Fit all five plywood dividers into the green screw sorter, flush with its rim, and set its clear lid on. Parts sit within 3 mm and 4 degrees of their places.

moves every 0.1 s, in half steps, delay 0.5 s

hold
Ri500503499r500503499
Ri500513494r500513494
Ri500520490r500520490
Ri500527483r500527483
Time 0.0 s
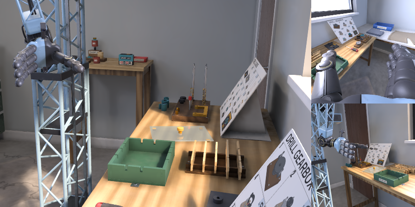C515 R422555532535526410406504465152t500408676i530590678m500590678r470590678e394432546

Ri500521485r500521485
Ri500514489r500514489
Ri500507494r500507494
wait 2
R504500500500500502500t500504500m500497500
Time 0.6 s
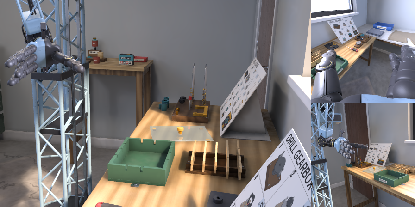C515 R422555532535526410406504465152t500407676i530615665m500590678r470615665e394432546

R508502501500498504500t500507500m500493500
R524508500501496512500t500510500m500490500
R544514498504494524500t500510499m500490499
R571520497504488537500t500509499m500490499
R591526497503484547500t500508500m500490500
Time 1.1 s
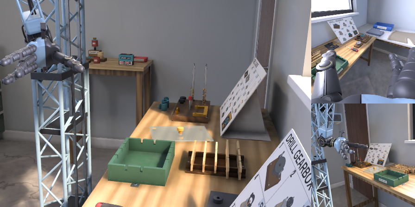C515 R422555532535526410406504465152t500408676i530625657m500590678r470625657e394432546

R599530498505480551500t500507500m500490500e623478480
R599530498507478549500t500506500m500489500e622472490
R595528497507478547500t500507500m500489500e627466497
R597528498507476547500t500507500m500489500e602464504
R597528498507474547500t500508499m500489500e563462508
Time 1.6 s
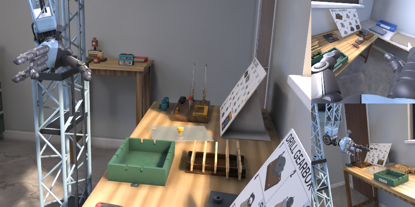C515 R433559532535535413410485458129t500422676i530625657m500574678r470625657e406431542

R591526497508472543500t500508499m500489500e567464513
R589526499508472541500t500509500m500489500e605460516
R595528497508470541500t500509500m500489500
R599528498508468541500t500510500m500488500
R597528498510464541500t500509500m500488500
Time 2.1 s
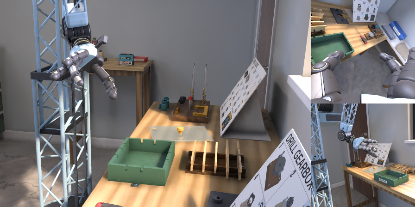C515 R460568531532554422436452440103t500431676i530625657m500558678r470625657e437424539

R597528496510464539500t500509500m500488500e624466550
R601530496510462539500t500510500m500488500e608472551
R603530496510458539500t500511500m500489500
R605530496512456537500t500512500m500489500
R605532496513456533500t500512500m500489500
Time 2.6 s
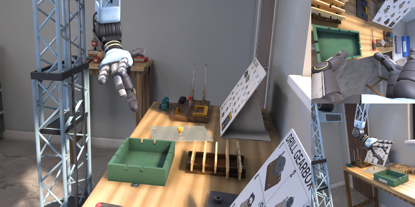C515 R484576530528571435477440424073t500444676i530625657m500541678r470625657e465416544

R605532496513454531500t500512500m500495500
R603532496513452531500t500512500m500495500
R603532494513452529500t500512500
R605532496514450525500t500512500
R603532494516450522500t500502499m500496498
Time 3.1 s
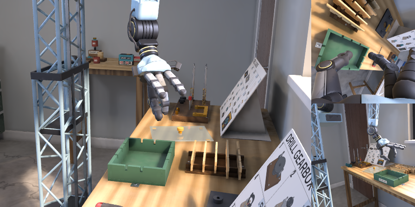C515 R512585529523585453528448419041t500459676i530625657m500523678r470625657e496410558

R601532494516448520500t500508497i500495504m500486494r500495504
R601534494516448518500t500503500i500500501m500501500r500500501
R603532496517448516500t500503501i500501499r500501499
R591528495517454512500t500502501
R573522495513464507500t500503499i500500501m500495499r500500501
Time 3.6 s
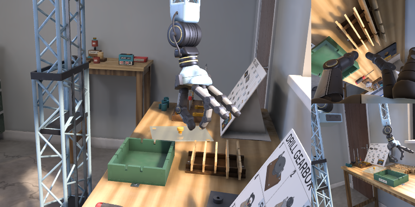C515 R540594528516595473572470438018t500476676i530625657m500517678r470625657e517415571

R549516497510476503500t500509496i500495505m500483493r500495505
R528508501506486501500t500501500i500501500m500500501r500501500
R510504501502494498500m500508503
Rt500497502
Rm500505501
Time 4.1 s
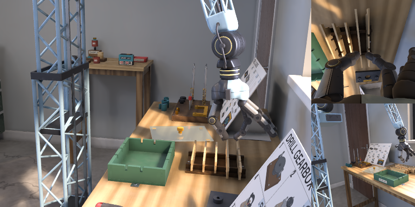C515 R565602527508599494596491474013t500479676i530624657m500516677r470624657e517430566

R500500500
hold
R500502500
R500506500
R500522500
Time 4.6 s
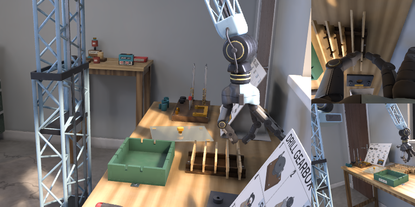C515 R571604527508600498598492483011t500482675i530623658m500516678r470623658e515437563

R500542502
R500550502
R502542500
R500528500
R500518502
R500508500t500503500m500497500
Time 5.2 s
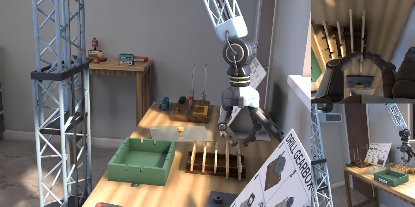C515 R571606526508600498598492483012t500481676i530623658m500517678r470623658e515439562

R500504500t500504500m500495500
Rt500504500
Rt500504500m500495500
R500500500t500504500m500495500
Rt500501500m500498499
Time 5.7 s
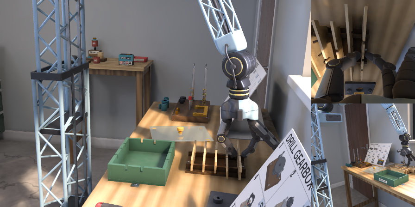C515 R571616527508600498598492483012t500481676i530623658m500517678r470623658e516449562

R500500500502500500500t500508496i500499501m500486493r500499501
Rt500516492i500495504m500475486r500495504
R498494500t500520490i500492507m500469483r500492507
R500480502i500492507m500470483r500492507
R500452500i500492506r500492506
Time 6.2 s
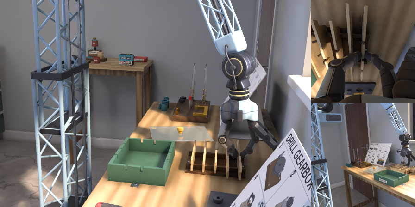C515 R571616527508600498598492483003t500485676i530623658m500512679r470623658e516449562

R494430499500506500500i500493505r500493505
R476422500500526500500i500495503r500495503
R456434500500548500500
R444462500500562500500
R436490498500570500500
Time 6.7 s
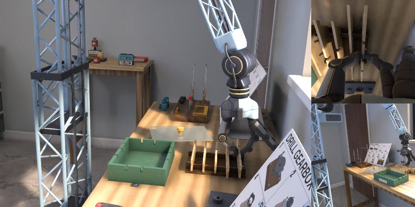C515 R571614527508600499598492483000t500487675i530615665m500510677r470615665e515448562

R434502499500574500500
R434502499500574500500
R432502499500572502500
R432502497500572502500
R434502497500572502500
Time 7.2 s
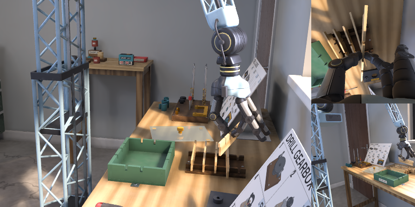C515 R561599527508600495585491448000t500487675i530603674m500510677r470603674e515428565

R434502499500572502500
R434502499498572502500
R434502499498572502500
R436502498500572500500
R434502497500572500500
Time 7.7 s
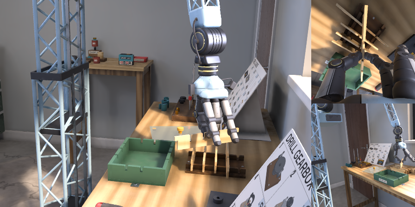C515 R543599526503600491533491406000t500487675i530602674m500510677r470602674e517424568

R432502497500572502500
R434502499500572502500
R436502498500574502500
R432502495500574502500
R432502497500572502500
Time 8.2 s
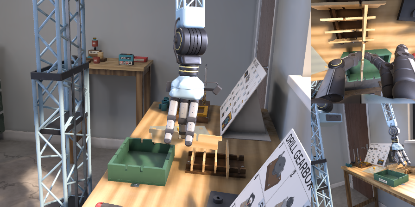C515 R527600526498600490473490404000t500487675i530602674m500510677r470602674e519422570

R434502499500572502500
R436500498500570502500
R438500496500568502500
R444502496500560502500
R456502498500546502500
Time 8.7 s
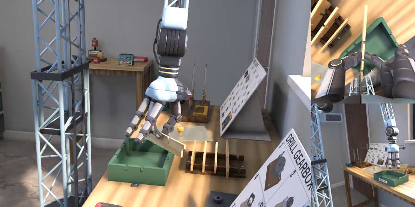C515 R507601525491599495414490449000t500487675i530602674m500510677r470602674e518423569

R472500499500528500500
R488502501500512500500
R496506502
R500512502
R500510500500500500500
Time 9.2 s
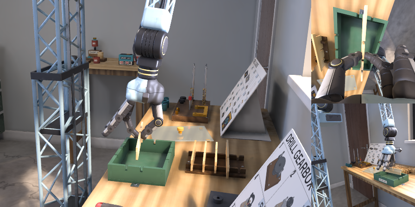C515 R492601525489599501401489503000t500487675i530602674m500510677r470602674e516426566

R500506500
hold
hold
R500500500
hold
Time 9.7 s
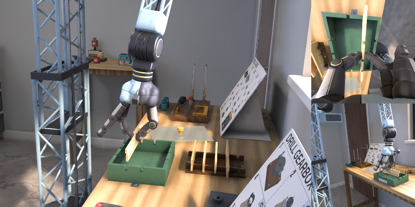C515 R488603525489599502402489517000t500487675i530602674m500510677r470602674e515428565

hold
hold
hold
R499502508494502497500
R498502516488502497500
R497510514490500499500
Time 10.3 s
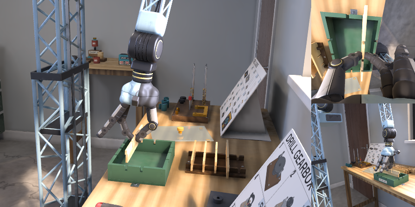C515 R488603525489599502402489517000t500487675i530602674m500510677r470602674e515429565

R499520506
R502528500
R502526500
R499518508
R501510512502500498500
R501508508506500499500
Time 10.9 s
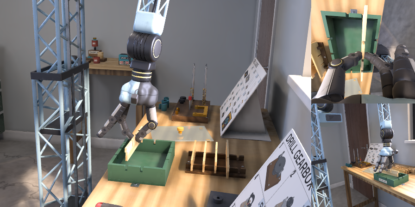C515 R488604526490599497402491518000t500487675i530602674m500510677r470602674e510426562

R500510500508500499500
R500516498506500501500
R500518498504500502500
R500518498
R500518500502500502500
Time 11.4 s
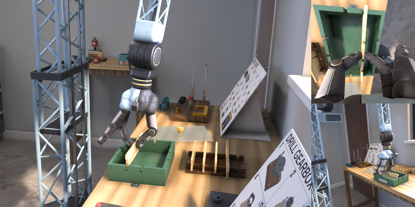C515 R488610528490599497402491518000t500487675i530602674m500510677r470602674e509430560

R500516500500500502500
R500514500t500515493i500505497m500477489r500505497
Rt500505498i500502499m500492497r500502499
R498502500t500499500i500500501m500501500r500500501
hold
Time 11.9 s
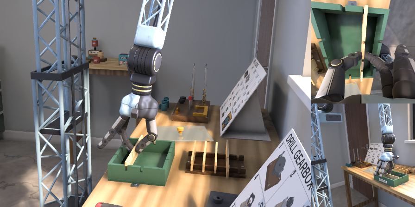C515 R488614527490599502402489517000t500487675i530602674m500510677r470602674e513437561

R500502500t500499500
Rt500499500m500500499
Rt500497500i500505497m500503500r500505497
Rt500496500m500504500
R500496500t500497500
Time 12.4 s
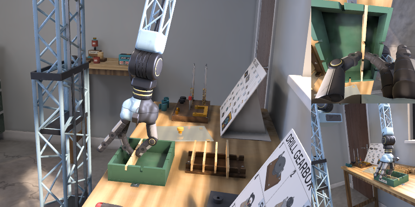C515 R488617527489599502402489517001t500487675i530604673m500511678r470604673e514440562

R500492500i500510493r500510493
R502476500i500508495r500508494
R504454500i500512491r500513490
R528446503i500511491r500511491
R566454507m500501501r500509492
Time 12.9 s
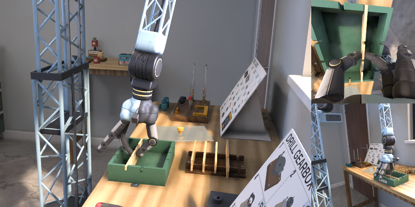C515 R488617527489599502402489517008t500483675i530605672m500514677r470605672e514440562

R600474510500500500500t500499501i500505495
R616492509i500504496r500503497
R615506511500500498500i500505496
R616508509i500503497
R614508509i500504496
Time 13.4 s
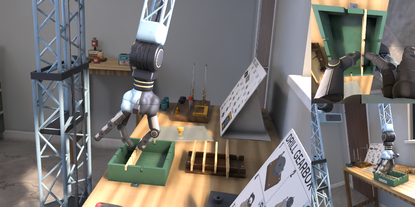C515 R490609527489599501402489517011t500481675i530619662m500516677r470619662e516433564

R613506511498498498500i500502498
R600506510
R580506508500500496500
R552504505
R526502501
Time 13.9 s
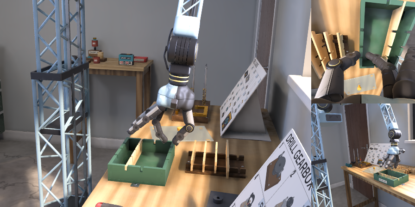C515 R519606529490599501402490518013t500480676i530623659m500517678r470624657e535436582

R512500499
R502500500
hold
hold
hold
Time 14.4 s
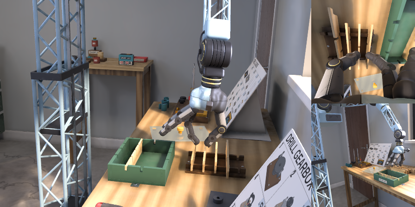C515 R543608531491600501402491517013t500480676i530625657m500517678r470624657e544443594

R500502500
R500506500
R500518500
R500528500498500500500
R502530500
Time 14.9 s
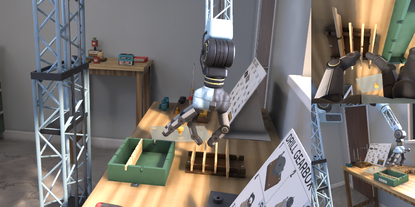C515 R544608531492600501402492517013t500480676i530625657m500517678r470624657e544443594

R502526500
R500516500
R500510500t500503500m500497500
R500504500t500506500m500494500
R500504500
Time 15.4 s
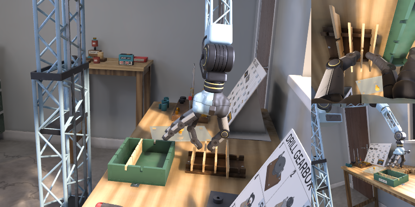C515 R544613531492600501402492517013t500480676i530625657m500517678r470624657e544446594

Rt500506500m500494500
Rt500506500m500494500
Rt500508496i500497503m500488494r500498502
R500500502t500515492i500493506m500476487r500494505
Rt500521488i500493506m500467480r500493506
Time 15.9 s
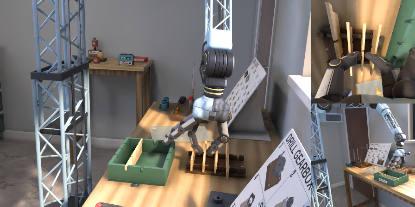C515 R544616531492600500402492517006t500484676i530625657m500514679r470624657e544450594

Ri500492506r500492506
R500496500t500520490i500492506r500492506
R500492500i500492506r500492506
R500476500i500492505r500492505
R500452500i500492505r500492505
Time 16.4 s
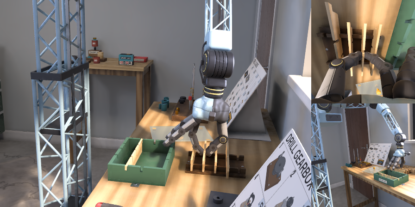C515 R544616531492600500402492517000t500487676i530622659m500511678r470622659e544450593

R492430501500490500500i500492505m500467481r500492505
R473420505500474500500i500492505r500492505
R455436510500456500500r500492504
R441470512502442502500
R432496513502436504500r500496502
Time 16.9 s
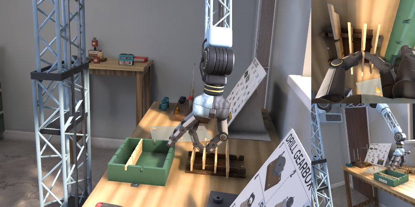C515 R545613531492600500402492517000t500488675i530608669m500511678r470609669e544448594

R432504513500434502500r500497501
R432502513500432502500
R428502515500432502500
R430504515500434502500
R430504513500434502500
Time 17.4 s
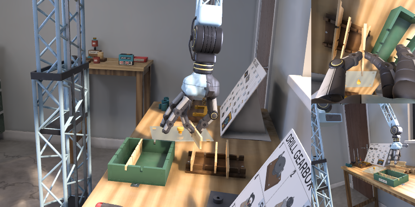C515 R534599533492600497402491481000t500488675i530600675m500511678r470598675e539429590

R432502513500434502500
R432504515500436500500
R438504514500442500500
R449502509498452500500
R467500507498466500500
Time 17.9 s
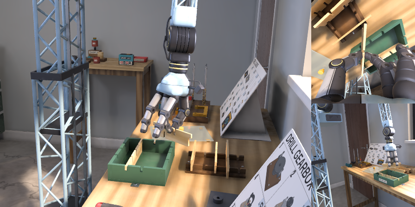C515 R516600537493599492432489428000t500488675i530599675m500510678r470595676e522420574

R481500504500482500500
R492504501
R496510502
R500512502500500500500
R500508500
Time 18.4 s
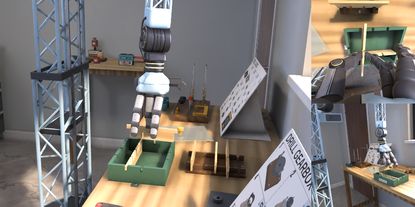C515 R500601540498599488478487403000t500488675i530599675m500510678r470595676e504417560

R500504500
R500502500
hold
hold
hold
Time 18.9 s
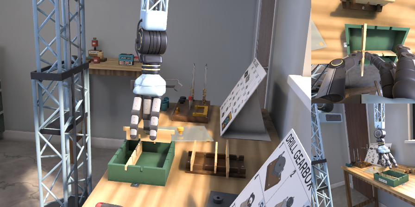C515 R499602541499599488483488402000t500488675i530599675m500510678r470595676e501418558

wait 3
R498502502499500494500
R496506502497500488500
R494514499
R498522500500500496500
R504528502
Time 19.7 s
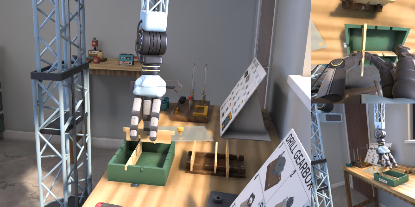C515 R499603541499599488483488402000t500488675i530599675m500510678r470595676e501419558

R500526502
R490518501
R488510501500500502500
R494508501501500506500
R500510502501500510500
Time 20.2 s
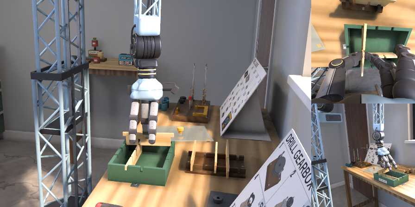C515 R498606541504599487482488402000t500488675i530599675m500510678r470595676e493422552

R502514502501500508500
R502518500
R502520500500500502500
R500518500
R500516500
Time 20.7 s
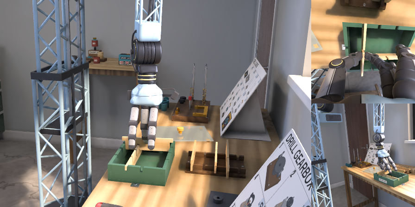C515 R498611541502599487483488402000t500488675i530599675m500511678r470595676e494426552

R500512500t500515493m500474486
R500506500t500505498m500491496
R500502500t500499500m500500501
R500502500m500501500
R500502500
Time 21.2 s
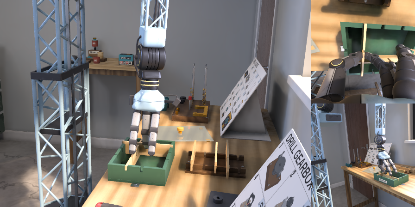C515 R498615541499599488483488402000t500488675i530599675m500511678r470595676e501431555

Rt500500499m500500499
Rt500497499m500502499
Rt500495500i500508495m500505499r500509496
Rt500494500i500514491r500512494
Rt500497500i500515490m500503500r500523486
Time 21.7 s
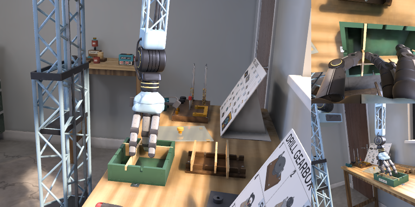C515 R498617541498599487483487402003t500486676i530599675m500513679r470596675e502433555

R500496500t500499500i500515489r500519487
R500488500i500512491r500514489
R504464500500496500500i500509493
R510438499500492500500r500503497
R535442493502472500500
